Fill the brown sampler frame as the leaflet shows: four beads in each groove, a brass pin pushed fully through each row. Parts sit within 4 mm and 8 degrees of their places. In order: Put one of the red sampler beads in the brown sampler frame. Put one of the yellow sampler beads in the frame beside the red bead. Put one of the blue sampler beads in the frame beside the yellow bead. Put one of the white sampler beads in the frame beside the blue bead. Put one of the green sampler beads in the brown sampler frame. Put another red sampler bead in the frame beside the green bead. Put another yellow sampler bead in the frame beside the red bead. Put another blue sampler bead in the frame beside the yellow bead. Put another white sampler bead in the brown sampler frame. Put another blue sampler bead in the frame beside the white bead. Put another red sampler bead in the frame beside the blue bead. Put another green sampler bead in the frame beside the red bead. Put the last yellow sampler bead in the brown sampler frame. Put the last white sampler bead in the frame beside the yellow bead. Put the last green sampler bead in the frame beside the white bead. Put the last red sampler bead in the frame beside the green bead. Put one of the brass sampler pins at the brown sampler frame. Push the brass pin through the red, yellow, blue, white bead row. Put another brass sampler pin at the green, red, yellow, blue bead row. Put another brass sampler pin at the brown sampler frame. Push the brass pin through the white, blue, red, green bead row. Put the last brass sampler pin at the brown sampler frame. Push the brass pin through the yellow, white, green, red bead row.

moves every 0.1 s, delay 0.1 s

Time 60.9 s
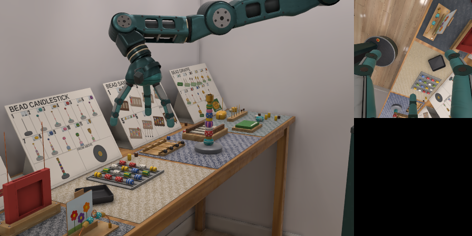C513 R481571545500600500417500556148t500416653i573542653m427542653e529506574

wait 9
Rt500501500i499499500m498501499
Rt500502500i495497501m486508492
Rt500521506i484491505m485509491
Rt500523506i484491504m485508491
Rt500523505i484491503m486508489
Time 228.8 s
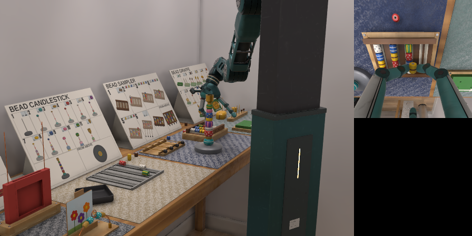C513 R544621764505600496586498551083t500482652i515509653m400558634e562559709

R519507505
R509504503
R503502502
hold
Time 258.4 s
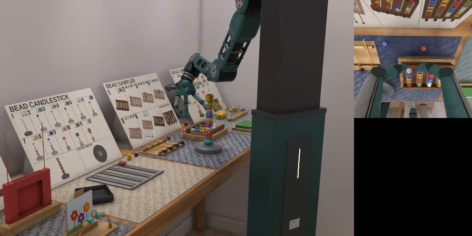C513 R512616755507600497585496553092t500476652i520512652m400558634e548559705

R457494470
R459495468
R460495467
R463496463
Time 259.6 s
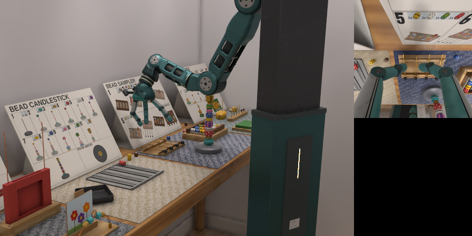C513 R469614701506600497585496552092t500476652i520512652m400558634e536569676

R488508449
R488509450
R488510450
R488510450
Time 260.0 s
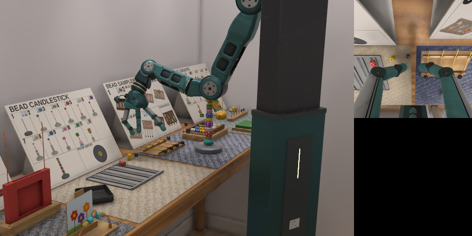C513 R464617679507600497585496552092t500476652i520512652m400558634e536570667

R488511449
R488512449
R488513452
R490515463
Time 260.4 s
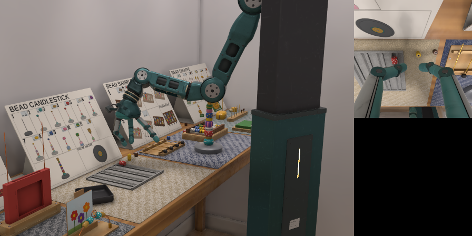C513 R459622659507600497585496552092t500476652i520512652m400558634e535570661

R494517475
R497514488
R499509497
R500504500
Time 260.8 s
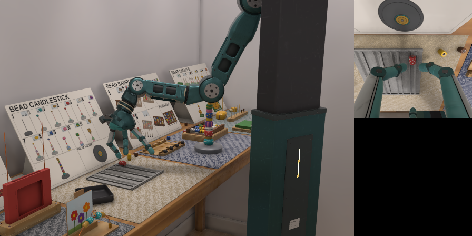C513 R456628647507600497586496552092t500476652i520512652m400558634e533570657

hold
hold
hold
hold
R501506500
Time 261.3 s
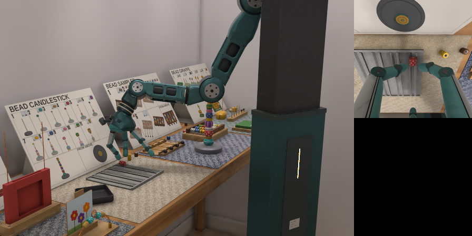C513 R456629647506600497586496552092t500476652i520512652m400558634e533570657

R501511500
R501512499
R501510499
R500508500500499500500
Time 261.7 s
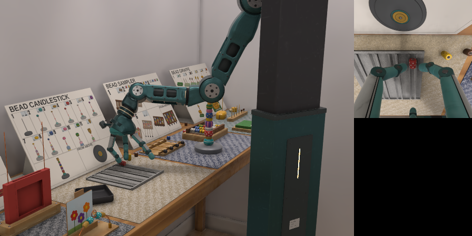C513 R456633647506600497586496552092t500476652i520512652m400558634e533570657

R500506500
hold
hold
hold
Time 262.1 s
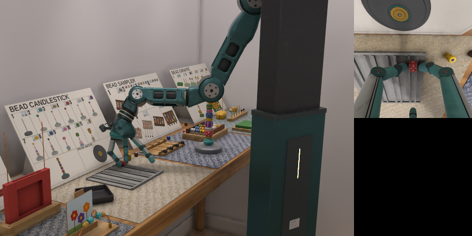C513 R456636647507600497585496552092t500476652i520512652m400558634e533570657

Rt500505501i497498501
hold
Rt500505500
Ri496498500
Ri496498499
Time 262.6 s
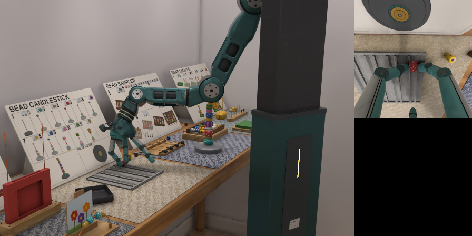C513 R456636647506600497585496552087t500481653i518510653m400558634e533570657

Rt500501500
Ri495497499
Rt500502500
Rt500503499i495497499
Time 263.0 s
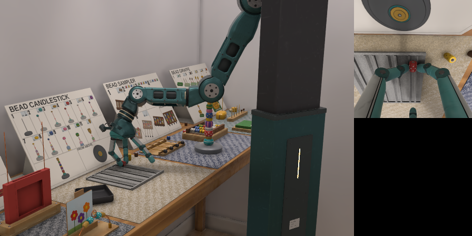C513 R456636647506600497585496552085t500481653i516509653m400558634e533570657

Ri494497498
R500500500t500504498i494496497
hold
R500498500
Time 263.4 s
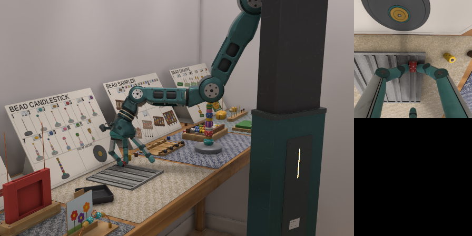C513 R456636647506600497585496552084t500482653i515509654m400558634e533570657

R500489500
R501479501
R504473508
R508472518
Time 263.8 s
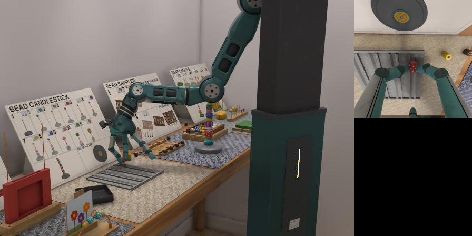C513 R456631647506600497585496552084t500482652i515508653m400558634e534570657

R513480530
R517490539
R519495544500501500500
R518496543
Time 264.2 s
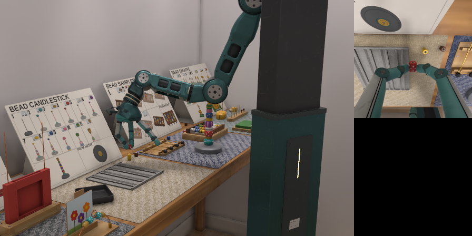C513 R462622659506600497585497552084t500482652i515508653m400558634e538572661

R517497539
R515498535
R512499526
R507499517
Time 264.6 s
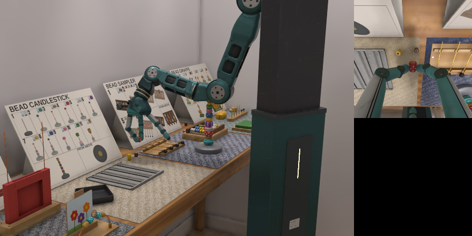C513 R469621676505600496586497552084t500482652i515508653m400558634e543573666

R503499508
hold
R500500500
hold
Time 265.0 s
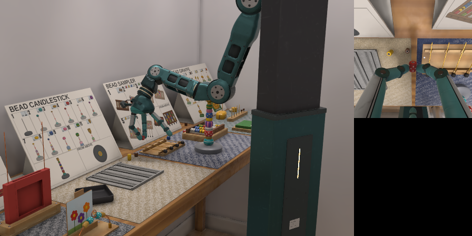C513 R471620681506600496586497552084t500482652i515508653m400558634e543573667

B501500500
B508500500
B519500500
B523500500
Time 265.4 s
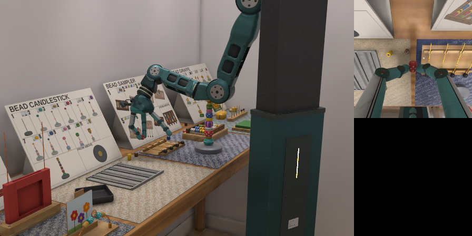C513 R470620682506600497586497552084t500482652i515508653m400558634e543573668

B516500500
hold
hold
hold
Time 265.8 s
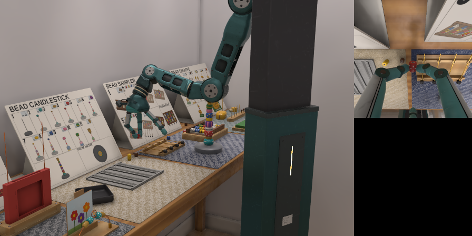C513 R467621688506600496586497552084t500482652i515508653m400558634e539573674

hold
hold
hold
hold
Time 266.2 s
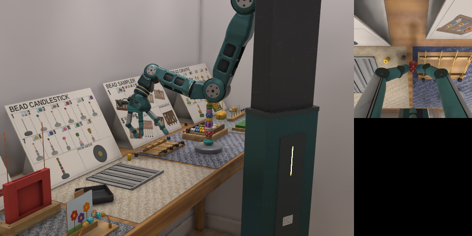C513 R467620687506600497586497552084t500482652i515508653m400558634e539573674

hold
hold
R501499501
R500498509
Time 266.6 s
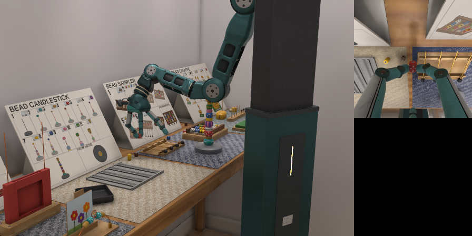C513 R467620687506600497586497552084t500482652i515508653m400558634e539573674

R500495518
R501492529
R503488537
R504486544
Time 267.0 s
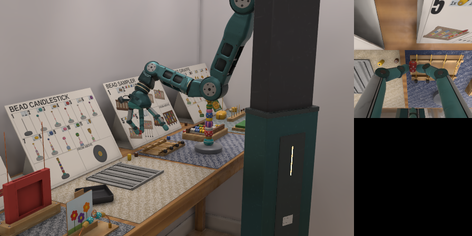C513 R468618697506600496586497552084t500482652i515508653m400558634e537572677

R506486548
R509487550
R512489549
R517492547
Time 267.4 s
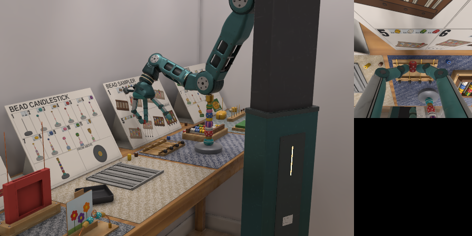C513 R471612718505600496586497552084t500482652i515508653m400558634e533568687

R523495545
R528500542
R532505540
R536508536
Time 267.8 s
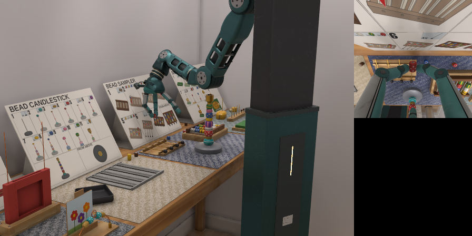C513 R482611737505600496586497552084t500482652i515508653m400558634e535565697

R538508534
R540509532
R541509530
R542509527
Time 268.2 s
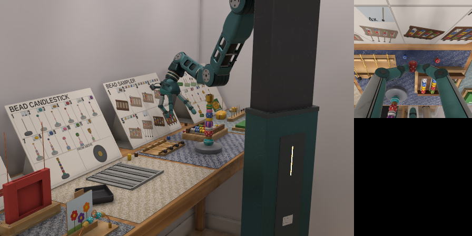C513 R499615751505600496586498552084t500482652i515508653m400558634e541563704

R543509526
R543509526
R544509526
R545509524
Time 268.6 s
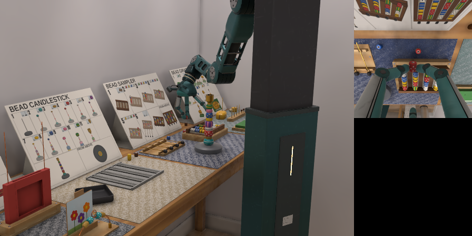C513 R520619764505600496586498552084t500482652i515508653m400558634e550561712

R544508523
R537508520
R528507515
R517505509
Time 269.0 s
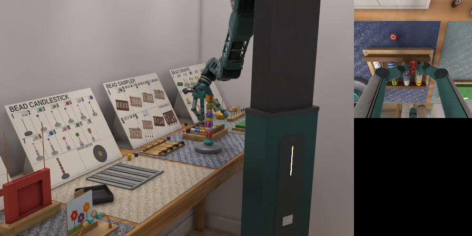C513 R535623772505600496586498552084t500482652i515508653m400558634e556558717

R509503504
R503501502
R500500501500500499500
hold
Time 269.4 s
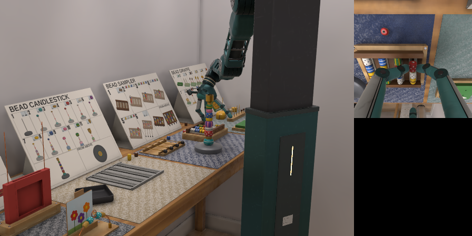C513 R539624774506600496586497552084t500482652i515508653m400558634e558556720

hold
hold
R500505499
R500510499
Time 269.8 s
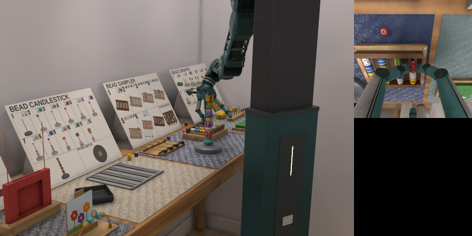C513 R539624774506600496586497552084t500482652i515508653m400558634e557556720

R500510500
R500508500
R500507500
R500505500
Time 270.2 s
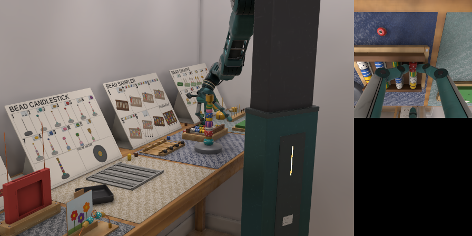C513 R539628773506600496586497552084t500482652i515508653m400558634e557555721

R500503500
hold
hold
hold
Rt500496499i503502500
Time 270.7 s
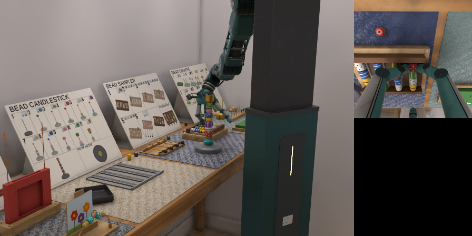C513 R539629773506600496586497552084t500482652i515508653m400558634e557554721

hold
Rt500496499
Rt500495500i503502500
Rt500497501i503502500
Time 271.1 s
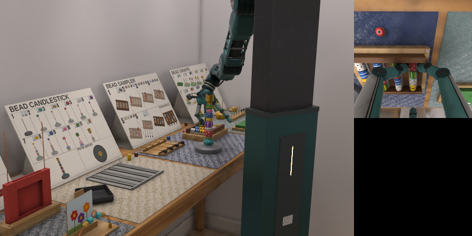C513 R539629773506600496586497552088t500478651i517510653m400558634e557554721

Rt500499501
hold
Ri501501499
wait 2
R500492500
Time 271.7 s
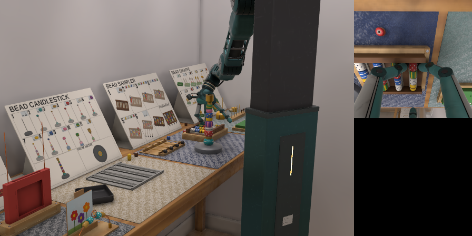C513 R539629773506600496586497552092t500476652i520512652m400558634e557555721

R500484500
R500484500
R500488500
R500493500
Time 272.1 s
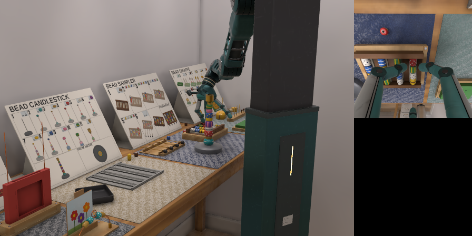C513 R539623773506600496586497552092t500476652i520512652m400558634e557556720

hold
hold
hold
Rt500485494i513508493m532482519
Rt500489489i508505486m536479519
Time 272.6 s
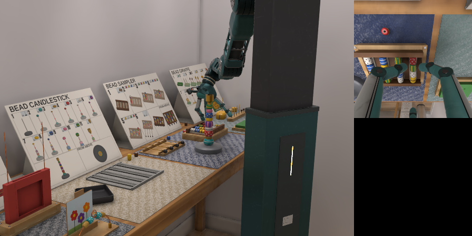C513 R539622773506600496586497552091t500474652i522513651m405555638e558556720

Rt500494485i506503485m533481515
Rt500504489i498499490m518490504
Rt500507494i493496496m512493501
Rt500505498i491495499m511494500
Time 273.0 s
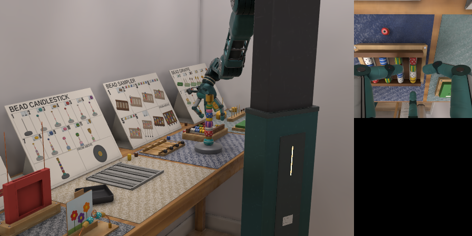C513 R539622773506600496586497552070t500470637i525515637m439535652e557556720

Rt500502500i490494500m510494500
Ri496497500m510494500
Ri496497500m511494500
Rt500501500m511494500
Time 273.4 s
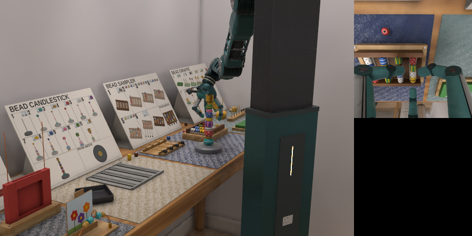C513 R539622773506600496586497552054t500472637i517510637m450529652e557556720

Rt500502500m510494499
Rt500503500m510494494
Rt500503500m510494490
Rt500503500m511494486
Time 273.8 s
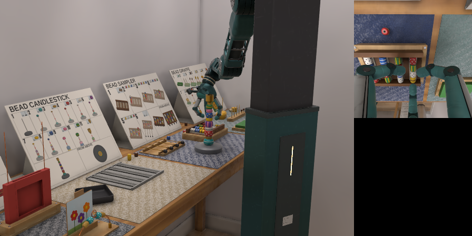C513 R539622773506600496586497552041t500474637i515509636m463521649e557556720

Rm510494489
Rt500503500m510494494
Rt500506500m509495498
Rt500504500m510494499
